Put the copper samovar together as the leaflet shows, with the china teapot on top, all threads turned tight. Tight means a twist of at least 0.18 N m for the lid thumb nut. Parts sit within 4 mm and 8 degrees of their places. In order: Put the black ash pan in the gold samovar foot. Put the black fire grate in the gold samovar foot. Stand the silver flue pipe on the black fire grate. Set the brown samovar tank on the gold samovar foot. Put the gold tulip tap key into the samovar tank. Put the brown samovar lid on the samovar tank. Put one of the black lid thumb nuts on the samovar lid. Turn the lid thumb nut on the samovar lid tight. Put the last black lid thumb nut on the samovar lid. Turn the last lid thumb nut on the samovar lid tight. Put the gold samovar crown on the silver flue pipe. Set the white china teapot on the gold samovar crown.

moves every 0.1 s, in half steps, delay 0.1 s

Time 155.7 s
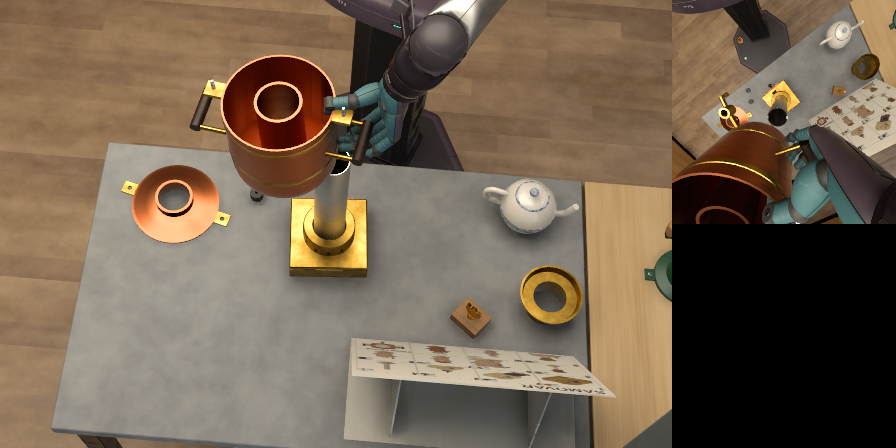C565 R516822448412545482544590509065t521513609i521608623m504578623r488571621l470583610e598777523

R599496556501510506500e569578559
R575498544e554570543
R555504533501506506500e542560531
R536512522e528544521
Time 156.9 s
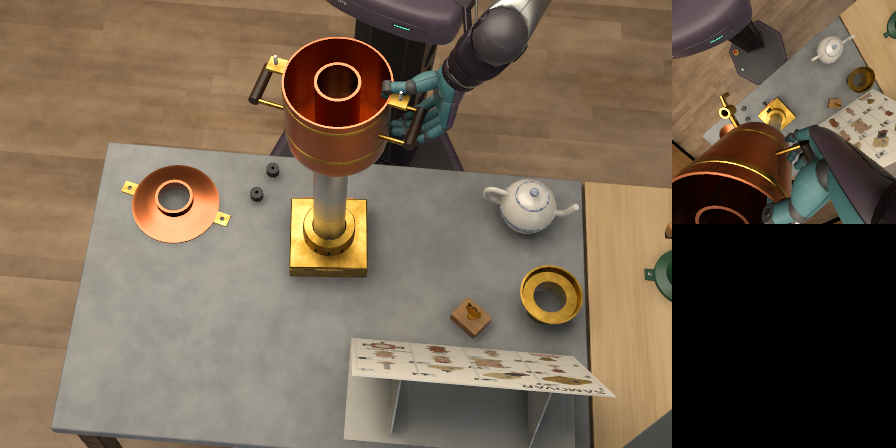C565 R532829457410542487542591506065t521513609i521608623m504577623r488570621l470582610e609790534

hold
hold
Re493482507
Re480454516
Re469432522
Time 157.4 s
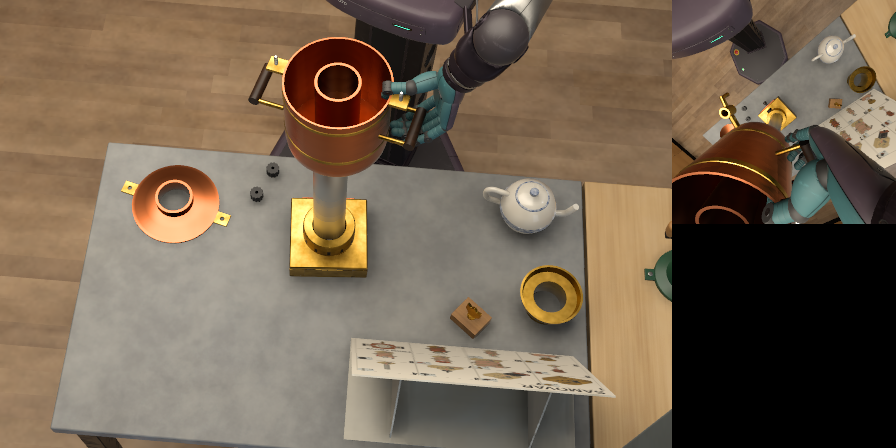C565 R532829456410542487541591507065t521513609i521608623m504577623r488570621l470582610e609790534

Re461424521
Re457424520
hold
hold
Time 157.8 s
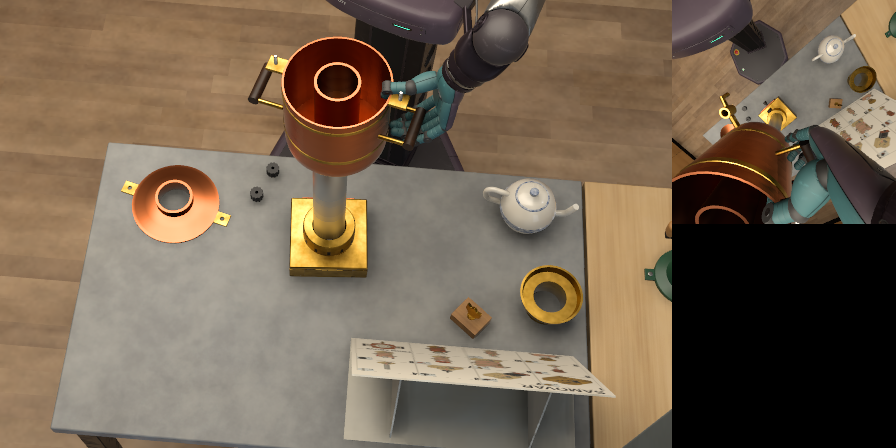C565 R532829457410542488541591507065t521513609i521608623m504577623r488570621l470582610e604778537

hold
hold
hold
hold
hold
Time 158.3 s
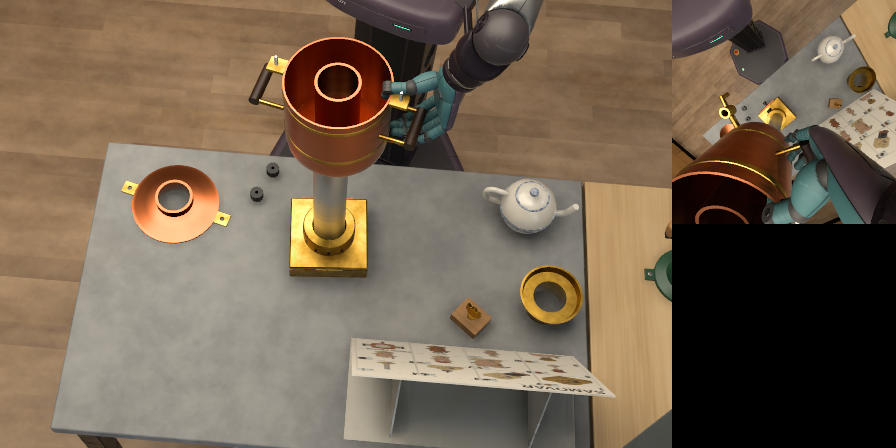C565 R532829457410542487541591507065t521513609i521608623m504577623r488570621l470582610e601774538

hold
Re517528495
Re536560486
R499496504e548588475
Re556608470
Re553620464
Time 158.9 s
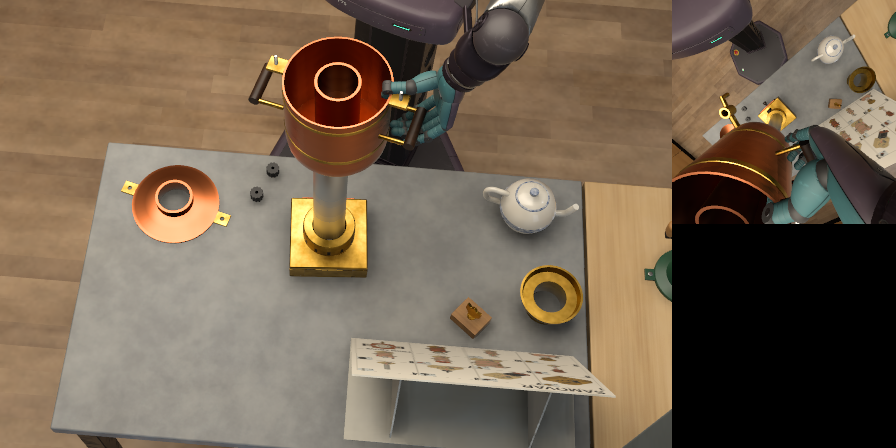C565 R532829457410542487541591507065t521513609i521608623m504577623r488570621l470582610e604779537

Re545626458
Re536628453
Re527634448
Re522618453
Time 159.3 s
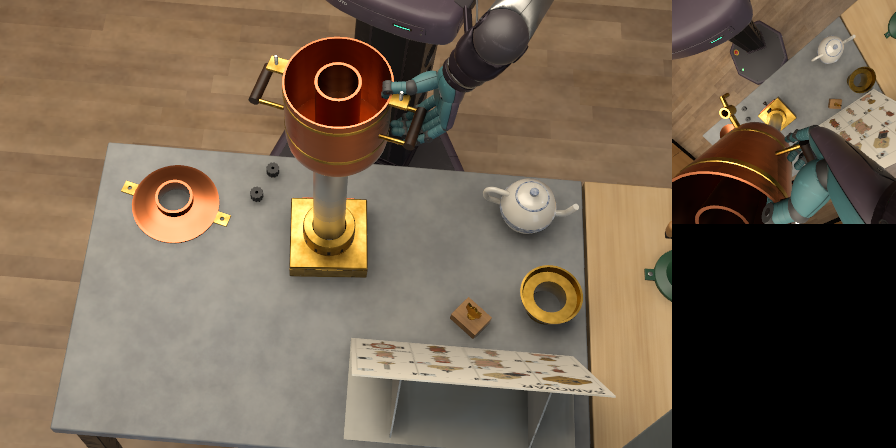C565 R532829457410542487541591507065t521513609i521608623m504577623r488570621l470582610e611793533

Re521612456
Re516710408
Re506732393
R500494500501494506500e495684416
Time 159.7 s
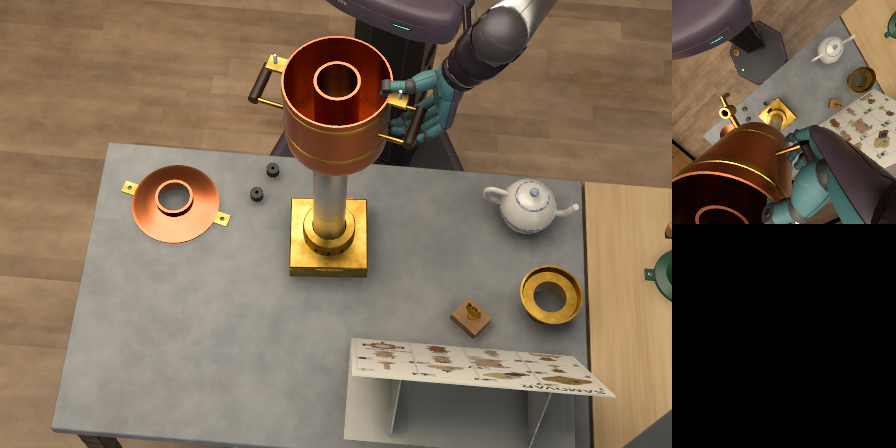C565 R532829457410542488541591506065t521513609i521608623m504577623r488570621l470582610e613803529

R497494505501490506500
R497494505503482508500
R500494502505474507500e499568482
R497492505506468509500
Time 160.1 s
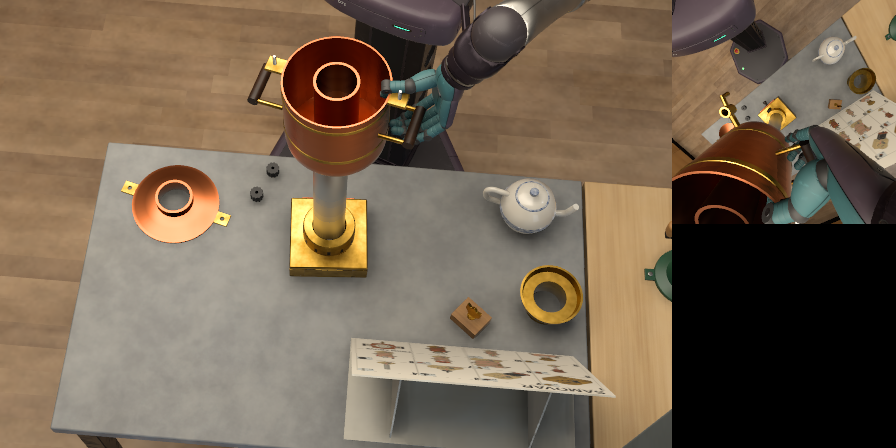C565 R532829457411542484541591508065t521513609i521608623m504577623r488570621l470582610e613822521

R495490507506466509500
R495490505504466510500e508504523
R497490505504470510500e508500521
R497490505502478510500e505502515
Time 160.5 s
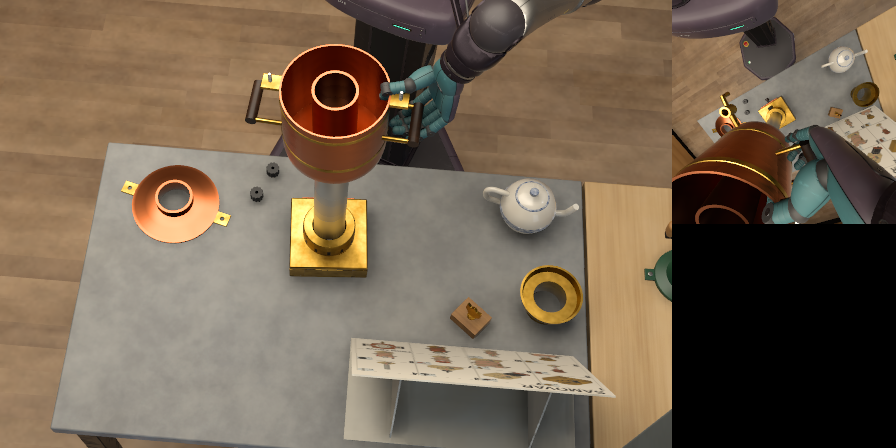C565 R531829456414542470538591517065t521513609i521608623m504578623r488570621l470582610e614824523

R499492504502484510500e502504510
R499492504e502506510
R501492504499492508500e503506506
Re501508504
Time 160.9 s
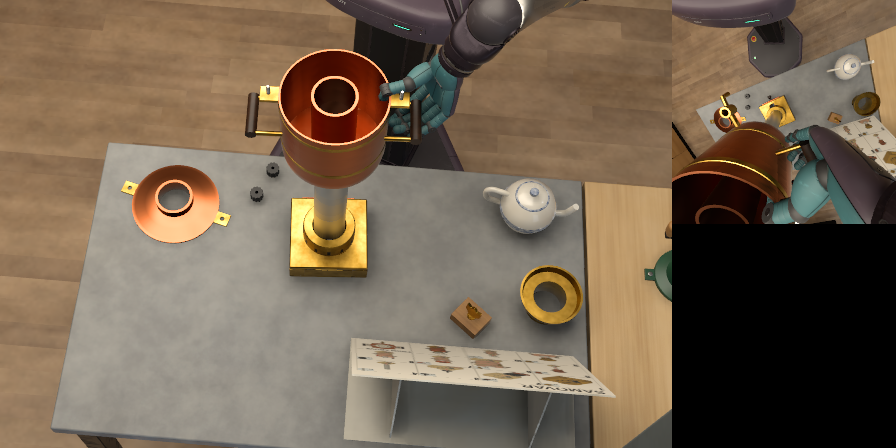C565 R531828456417541462535591522065t521513609i521608623m504578623r488570621l470582610e615823525

Re500508502
Re500510500
Re500510500
Re500510500
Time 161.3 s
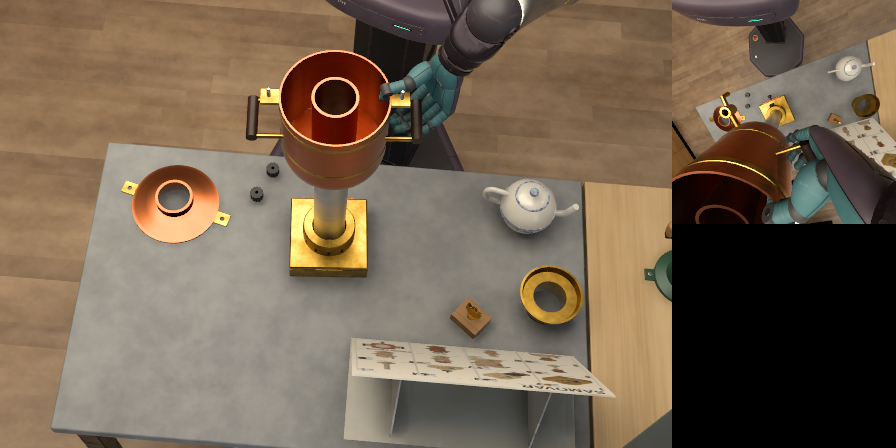C565 R531828456418541460535591522065t521513609i521608623m504578623r488570621l470582610e615823525

R499494506497500509500e500510500
Re500510500
Re500510500
Re500510498
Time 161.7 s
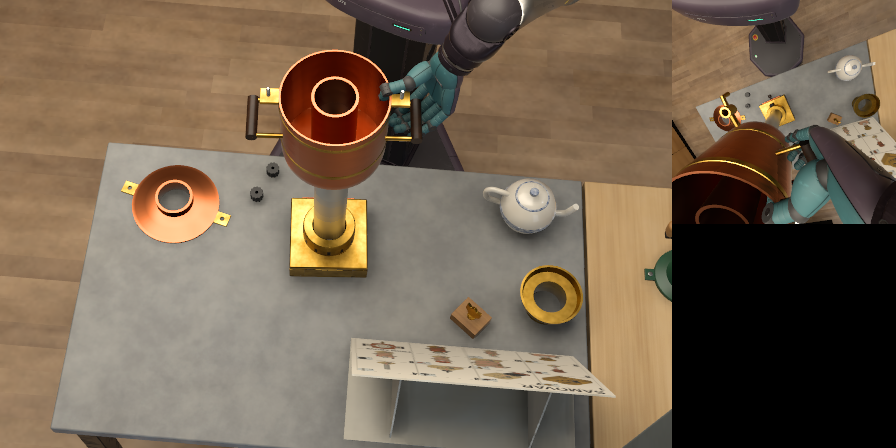C565 R531828456418541460535591522065t521513609i521608623m504578623r488570621l470582610e615823526

Re500510498
R501494504e499508496
R498494500e499508494 B498500500
R495494493e496508487 B495500500
R492494487e492506479 B491500500
R489494482e489506473 B488500500
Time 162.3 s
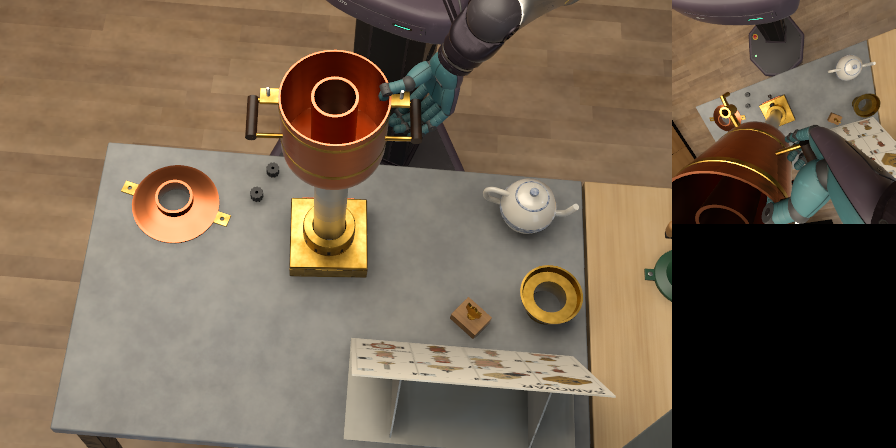C565 R531828456418541460535591522065t521513609i521608623m504578623r488570621l470582610e615823526

R488494476e487502472 B487500500
R485494474e491502471 B487500500
R485494474e488502468 B488500500
R488494478e492500475 B490500500
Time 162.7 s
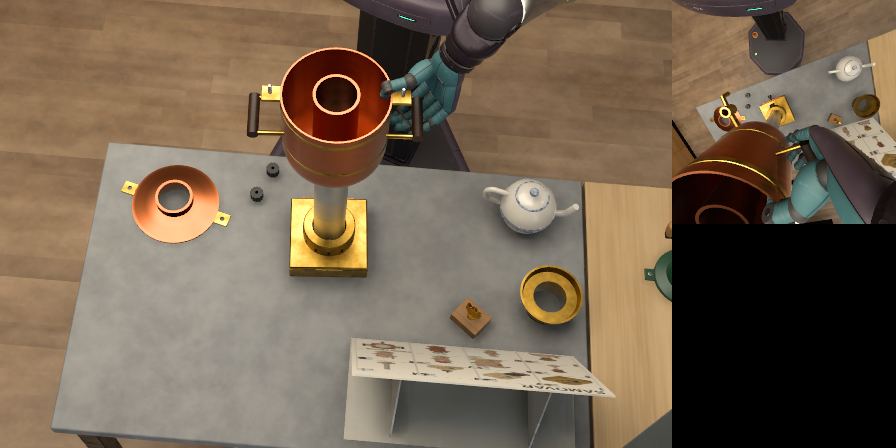C565 R531828457418540460534591522065t521513609i521608623m504578623r488570621l470582610e616822526

R492494487e495506483
Re494508491 B498500500
hold
hold
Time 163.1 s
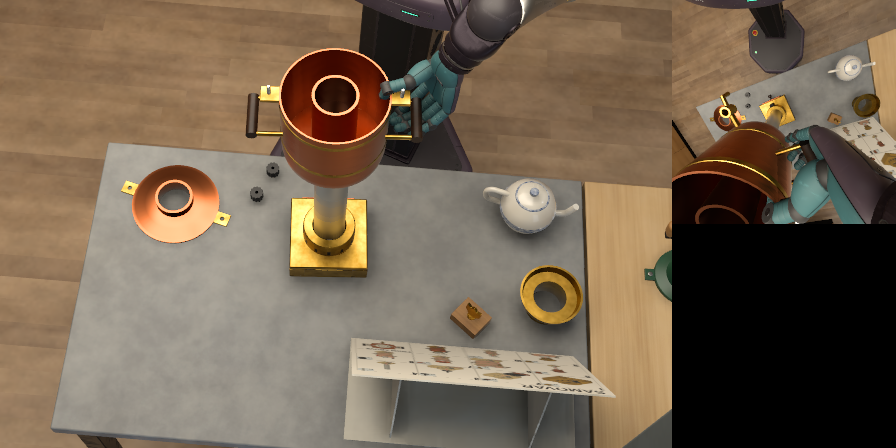C565 R531828456418540460534591522065t521513609i521608623m504578623r488570621l470582610e616822526

hold
hold
R501498504
R501502504
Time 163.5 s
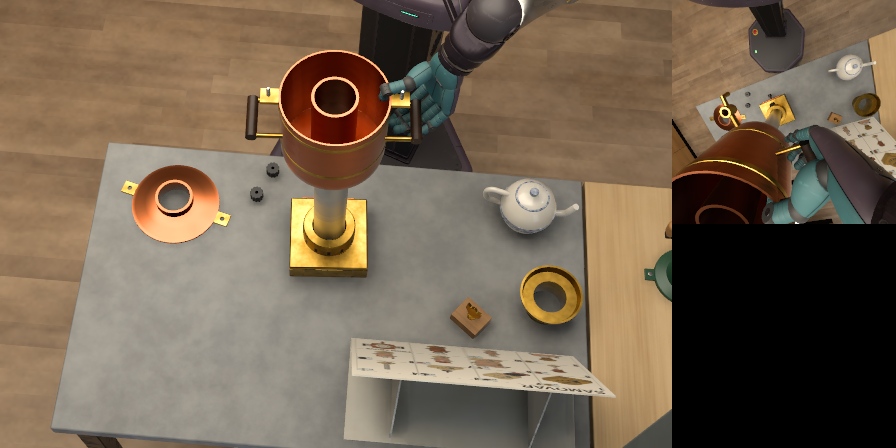C565 R531828456418540460534591522065t521513609i521608623m504578623r488570621l470582610e616822526

R501508504
R501510504499498508500
R501510504
R501510504
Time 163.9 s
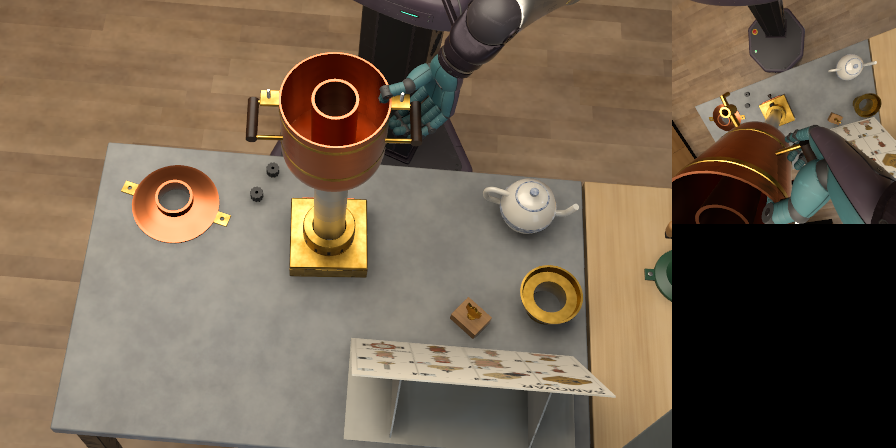C565 R531830456418540460534591522065t521513609i521608623m504578623r488570621l470582610e616823526

R499510504
R499510504
R499510504
R501510504
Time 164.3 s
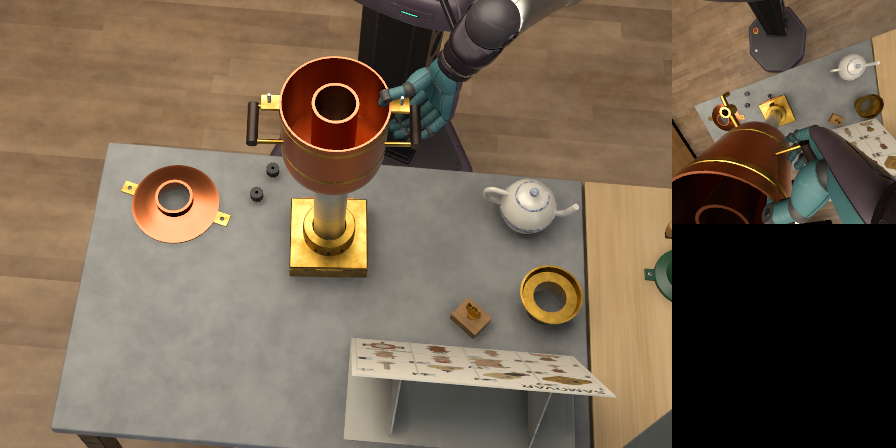C565 R531832456418540459533592522065t521513609i521608623m504578623r488570621l470582610e616825527

R501510504
R501510506
R499510506
R499510504
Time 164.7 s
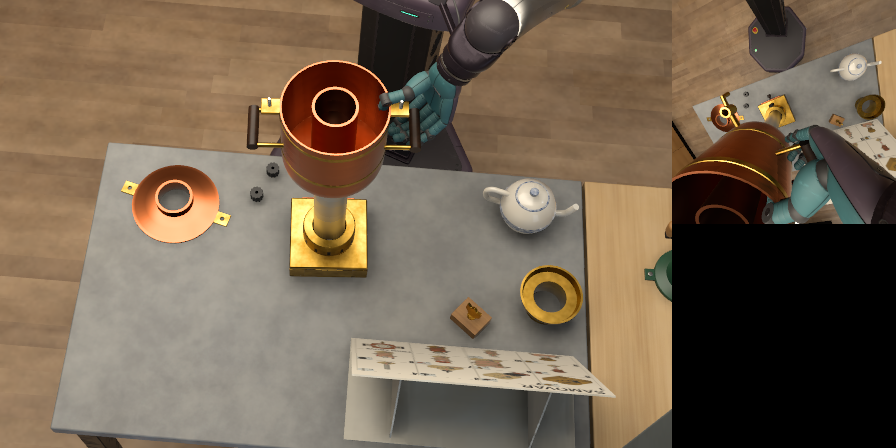C565 R531835456418540459534592522065t521513609i521608623m504578623r488570621l470582610e617826527

R499510504
R499508504
hold
hold
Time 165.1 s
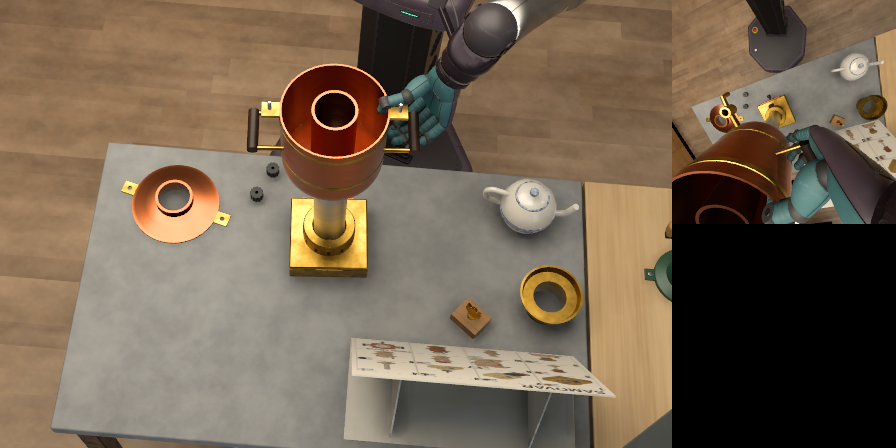C565 R531837456418540459533592522065t521513609i521608623m504578623r488570621l470582610e617828528

hold
R501494504
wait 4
R499492504
hold
hold
R501514504
R501538504
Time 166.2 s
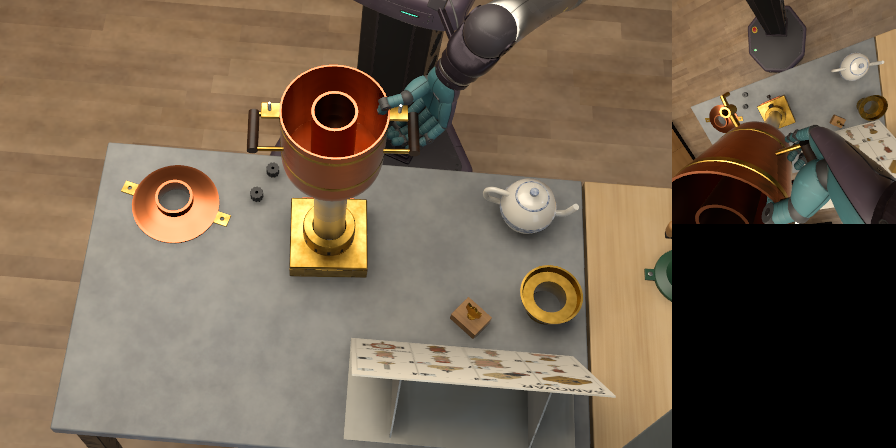C565 R531838456418540459534592522065t521513609i521608623m504578623r488570621l470582610e617828528

R501564504
R499578504
R499584504e500560522
R499586506e498560523
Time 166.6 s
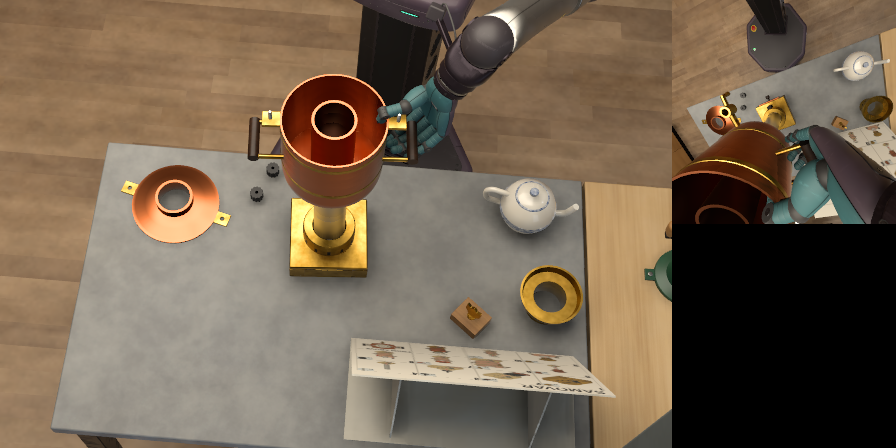C565 R531846455418540459533592522065t521513609i521608623m504578623r488570621l470582610e617832530

R499586506e496560521
R501586506e494560521
R501586504497500509500e492562524
R501586504e492562524
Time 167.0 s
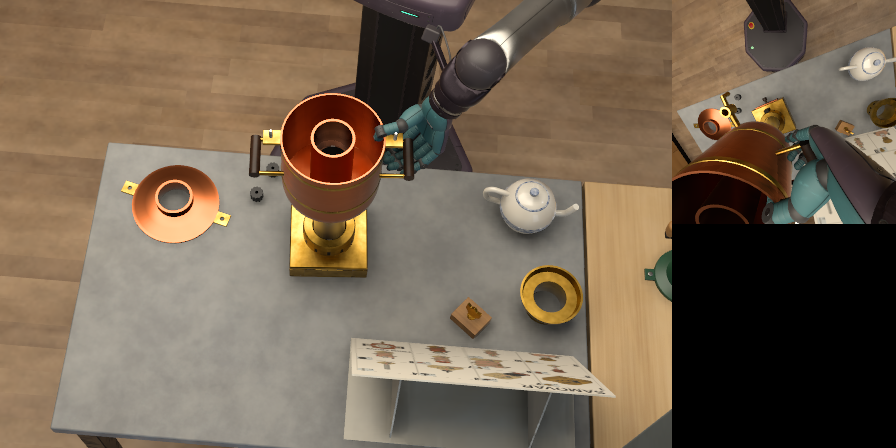C565 R531860456418540460533592522065t521513609i521608623m504578623r488570621l470582610e617840533

R499586504e494550525
R499586504e498524523
R499586504e498520523
R499582504e499510518
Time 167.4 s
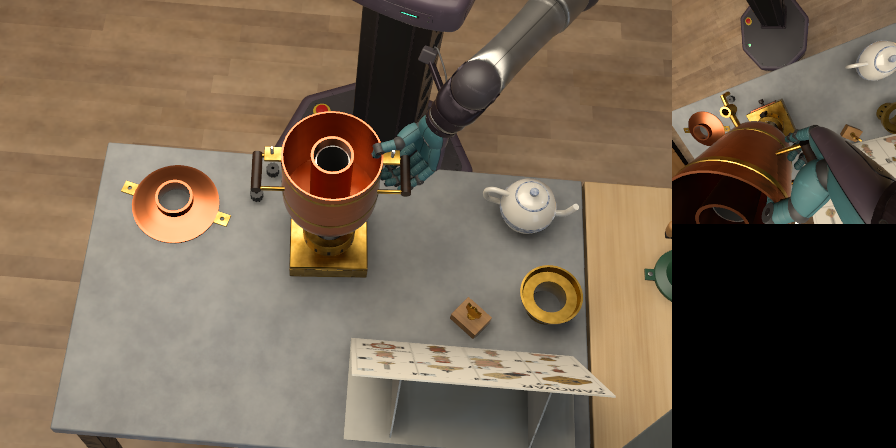C565 R531874455417539460533592521065t521513609i521608623m504578622r488570621l470582610e617847536

R499570506
R499552506e500500510
R501530506e499500508
Re501498504
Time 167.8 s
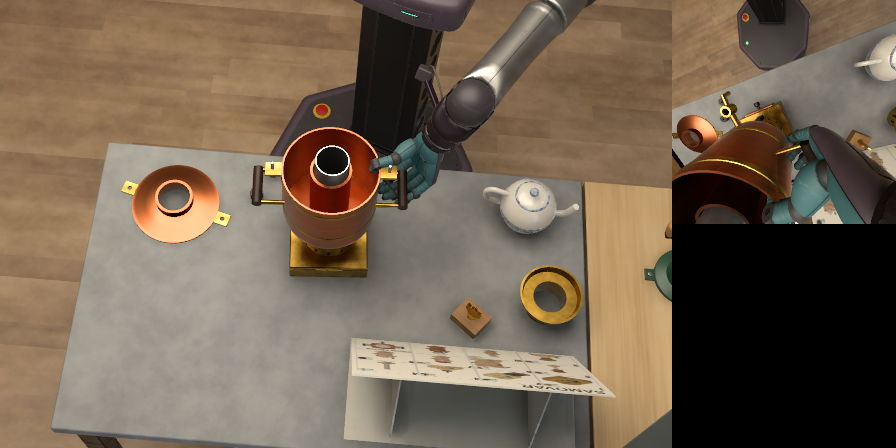C565 R531887455417539460533592521065t521513609i521607623m504578622r488570621l470582610e617846538

Re499506504
Re497508507
Re498510502
Re498510502
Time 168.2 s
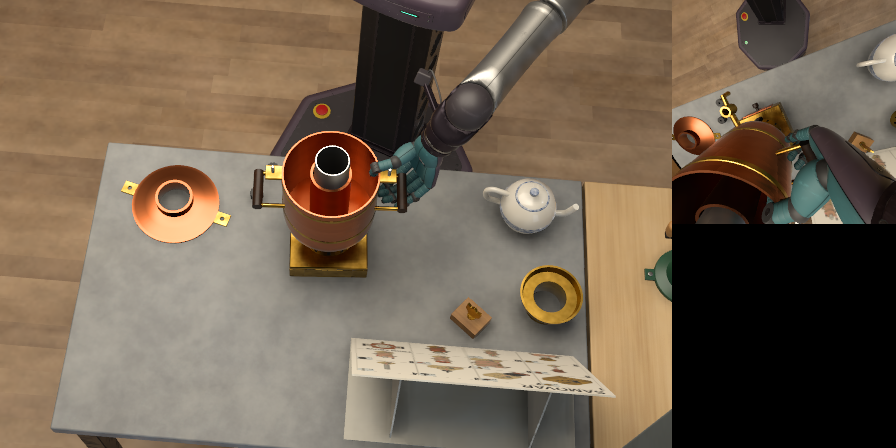C565 R531889455417539459533592521065t521513609i521607623m504578622r488570621l470582610e617846538

Re498512502
Re498512502
R499494504e497512505
R499498504e494514503
R499504504e494514503
R499508504e495518507
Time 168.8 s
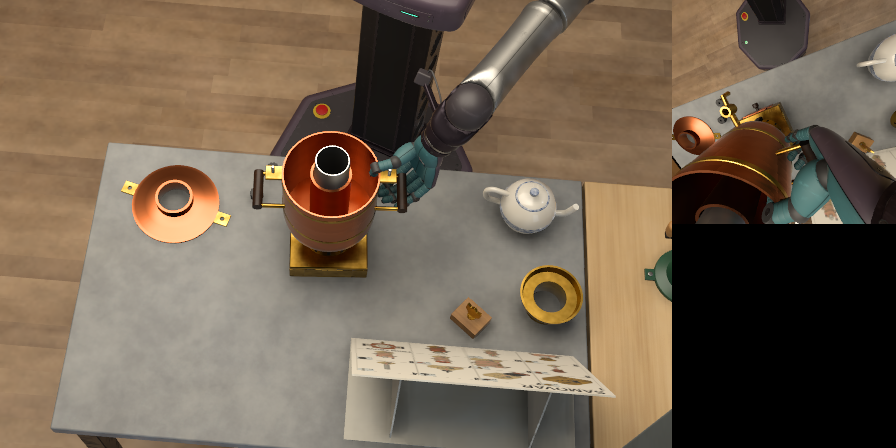C565 R531889455417539459533592521065t521513609i521607623m504578622r488570621l470582610e617845538

R501510504e495520507
R501510504e495518507
R501510504499498506500e495514505
R501510504e497508505
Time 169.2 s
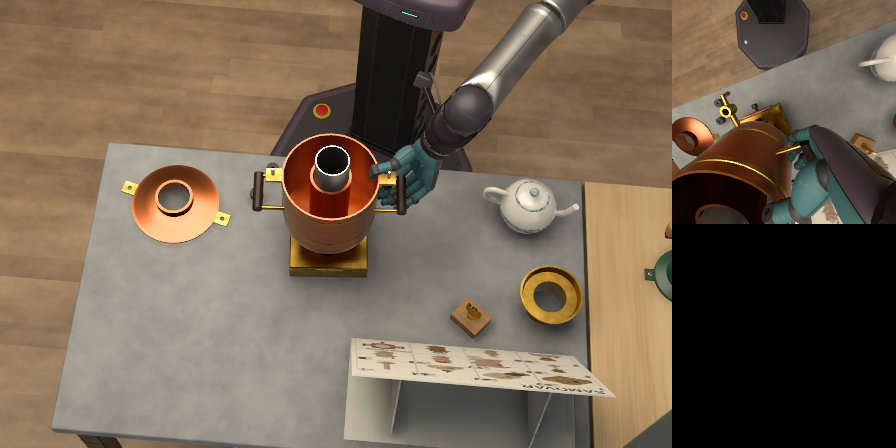C565 R531891455417539459533592521065t521513609i521607623m504578622r488570621l470582610e617846538

R499510504e496504503
R499510504e496504503
R499510504e496506503
R499512504e496506503
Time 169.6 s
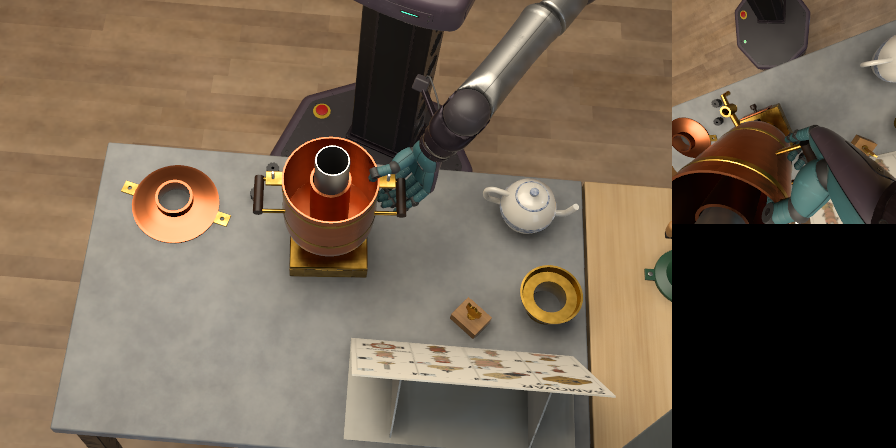C565 R531894455418540459534592522065t521513609i521607624m504578622r488570621l470582610e617846538

R501510504e497508505
R501510504e497508505
R501508504e497508505
Re498510502
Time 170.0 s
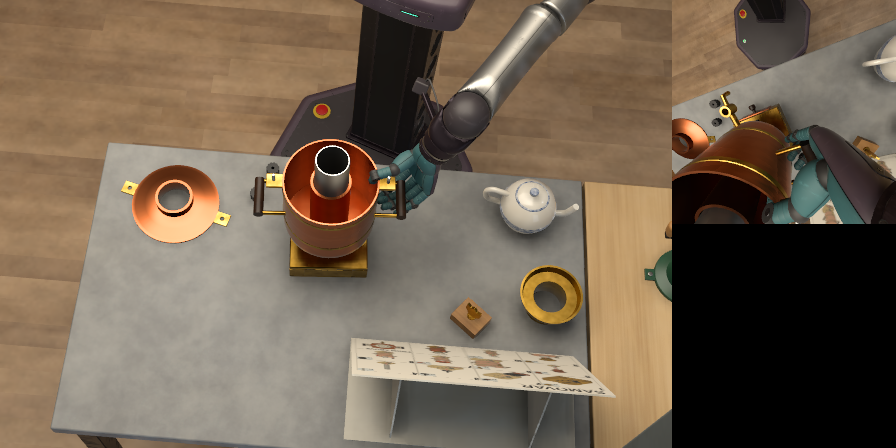C565 R531895455418539459533592522065t521512609i521607624m504577622r488570621l470581610e618845538

R498494502i500498501m501499501
Ri499497501l505492500e500506500
R496492503i499496501l505491500e496506501
Ri499495502e498508500
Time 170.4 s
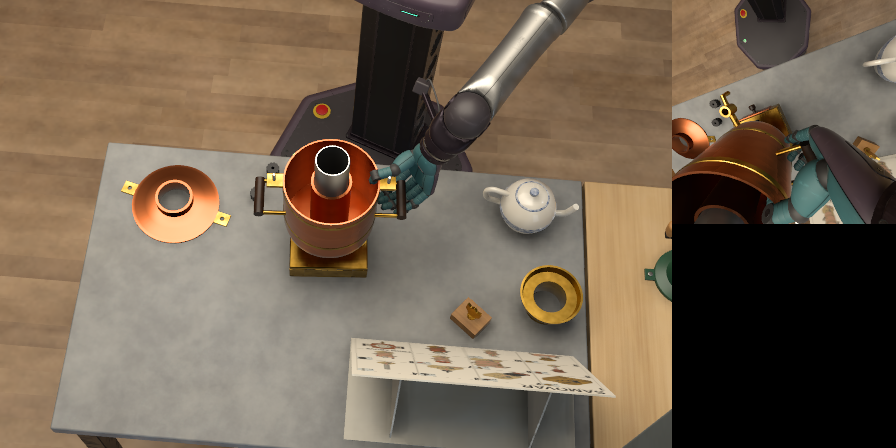C565 R531896455418539459533592522064t521512609i521605624m504577622r488569621l470580610e618844538

Ri499495501e496508503
Ri499495501e498510502
Re498510502
Re498510502
R498498502500500500500t496503499i499500500l504495500e498510502
Rt496495506i500508497m501506502r500501500
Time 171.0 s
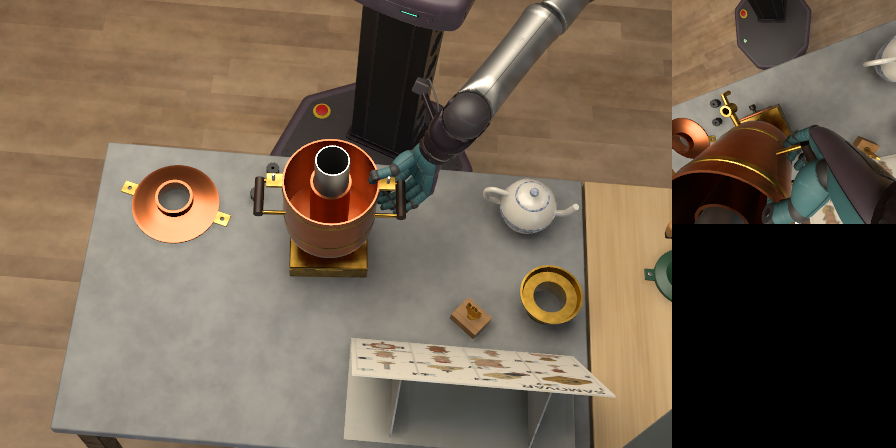C565 R531895455418539459533592522061t521512609i520599626m504578622r488569621l470580610e618844538

Rt496480510i501520490m501524499r500515501l503501500
Rt496465506i501527484m500537494r500536496l500518495
Rt496459494i501519488m499542487r500551487l496535485
Rt498471489i501513490r500541486l496536480
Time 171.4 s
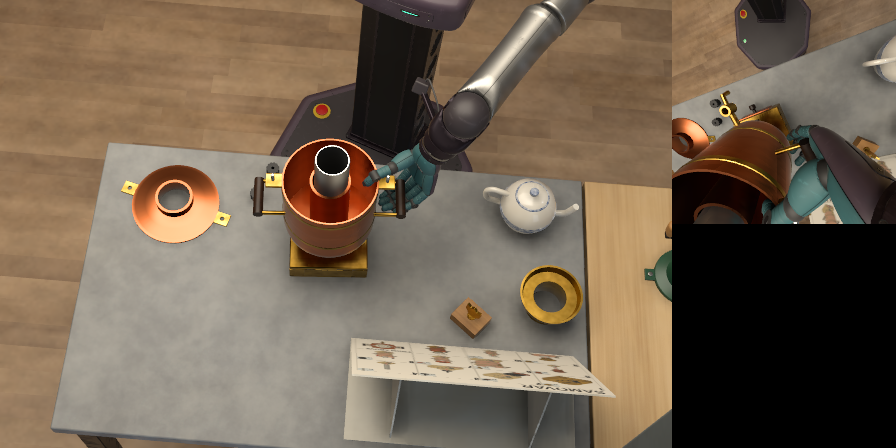C565 R531895455418539459533592522096t518494619i520617617m505599621r488585622l471585609e617845538

Rt496486490m499516492r500523490l500526479
Rt499496495m500507496r500512493l502512487
Rt499499497m500504497l501506493
R498500502l500502498e504486499
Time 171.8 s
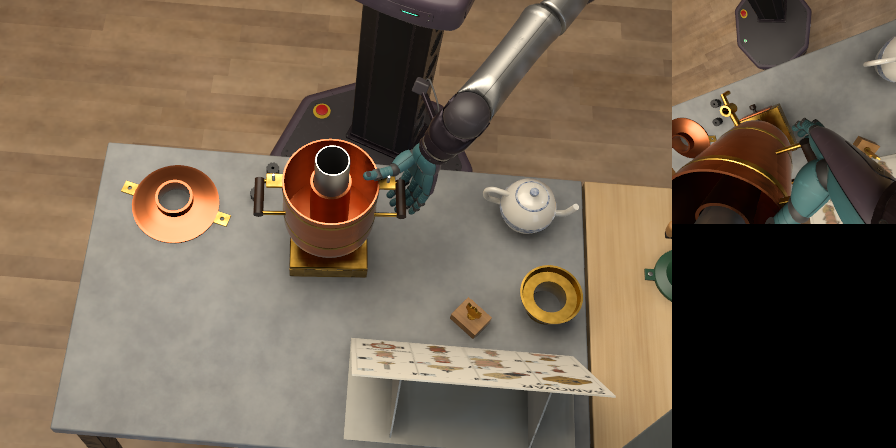C565 R531895455418539459533592522096t515464608i521629607m504628610r488626608l469623586e617845538

Rl500501499e508448490
Re509416480
Re508394476
Re503386471
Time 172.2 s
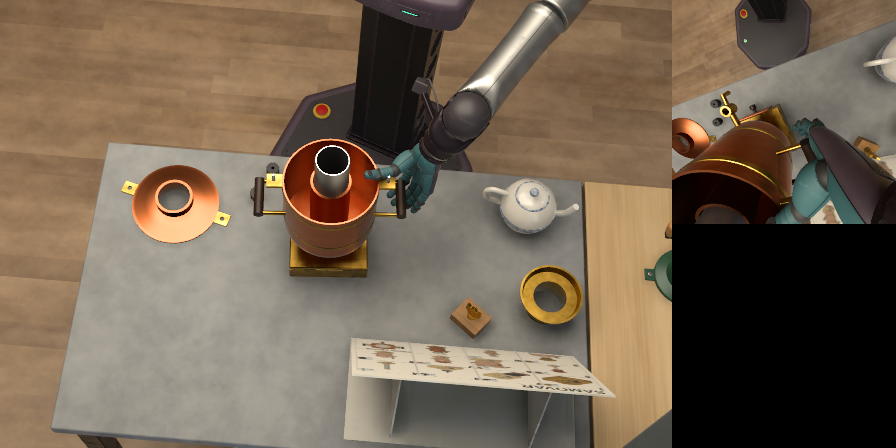C565 R531895456418539459533592522096t515464606i521630607m504630608r488630605l469625584e618840537

Re495386470
Rt500500501e489386470
Re482390469
Re476394468
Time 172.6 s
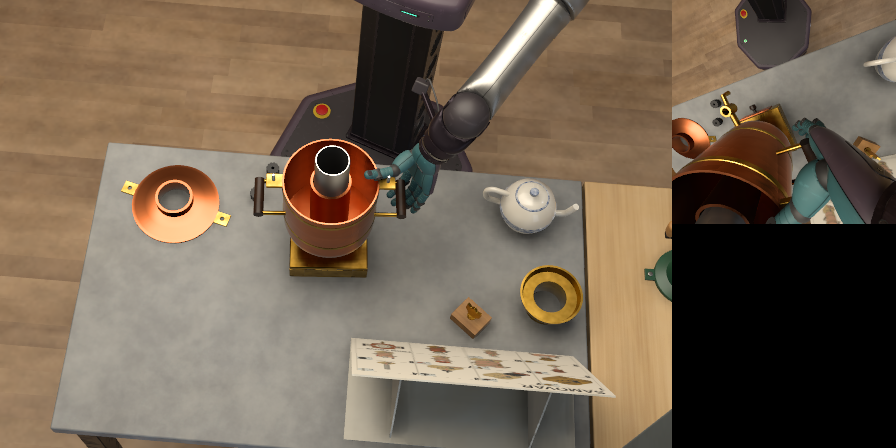C565 R531895456418539459533592522096t515464606i521630607m504630608r488630605l469625584e617818531

Re469402465
Re468410467
R502498502e469422473
R521494504e481438495
